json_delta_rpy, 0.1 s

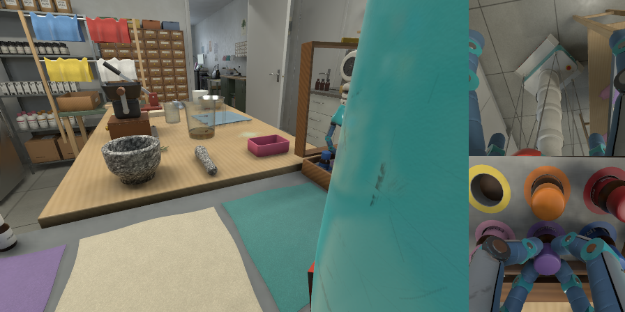R 134 -683 929, 1 1 -100, 99 16 1, 17, tips 0 -14 123, 14 0 123, 0 16 123, -16 0 123. L 323 327 1168, 0 1 -100, 100 -1 0, 126, tips 0 73 123, 73 0 123, 0 -73 123, -73 0 123. Base. Head -60 24. Camera 122 -80 1151, 46 -79 -41, -86 -51 0

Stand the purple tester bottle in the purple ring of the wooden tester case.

{"right": {"grip": 0.03, "thumb": {"thumb_x": 0.0, "thumb_y": -6.0, "thumb_z": 3.0}, "index": {"index_x": 9.0, "index_y": 0.0, "index_z": 4.0}, "middle": {"middle_x": 0.0, "middle_y": 9.0, "middle_z": 4.0}, "ring": {"ring_x": -9.0, "ring_y": 0.0, "ring_z": 4.0}}}
